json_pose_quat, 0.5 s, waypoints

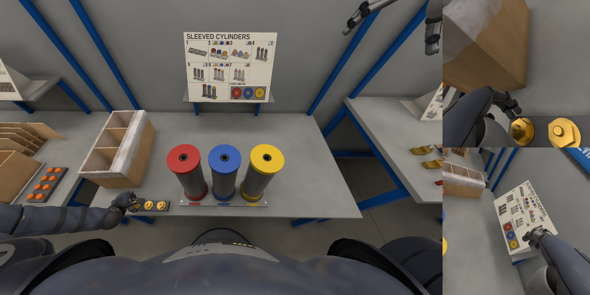R 501 -360 1368, 0 0 -100, 70 71 0, 96, tips 15 -32 111, 21 124 112, 4 125 112, -12 126 109, -30 121 88. L 314 435 738, -1 1 -100, -86 -50 0, 50, tips 15 -14 124, 24 -79 126, 6 -79 125, -10 -40 66, -21 -39 60. Base. Head 0 55. Camera 122 0 1505, 57 0 -82, 0 -100 0
{"right": {"position": [0.501, -0.360, 1.368], "rotation": [0.002, -0.381, -0.925, 0.001], "gripper": 0.096, "thumb": [0.015, -0.032, 0.111], "index": [0.021, 0.124, 0.112], "middle": [0.004, 0.125, 0.112], "ring": [-0.012, 0.126, 0.109], "little": [-0.030, 0.121, 0.088]}, "left": {"position": [0.314, 0.435, 0.738], "rotation": [0.001, -0.867, 0.498, 0.004], "gripper": 0.050, "thumb": [0.015, -0.014, 0.124], "index": [0.024, -0.079, 0.126], "middle": [0.006, -0.079, 0.125], "ring": [-0.010, -0.040, 0.066], "little": [-0.021, -0.039, 0.060]}, "base": [0.000, 0.000, 0.000], "head": [-0.001, 0.960]}

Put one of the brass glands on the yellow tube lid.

{"right": {"little": [-0.029, 0.122, 0.088]}, "left": {"gripper": 0.031, "thumb": [0.015, -0.022, 0.124], "index": [0.024, -0.067, 0.126], "middle": [0.006, -0.069, 0.125], "little": [-0.022, -0.039, 0.060]}}
